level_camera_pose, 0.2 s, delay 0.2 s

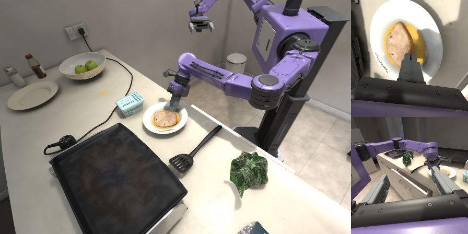R 117 354 984, 8 7 -99, -99 -6 -8, 94. L -52 564 623, -37 87 -33, 64 50 59, 2. Camera 622, -5 71 70, 100 7 0
R529589496508507401401494492094 L487641406463587467564550559002

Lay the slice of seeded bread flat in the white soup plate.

L486640405463587467564550559013
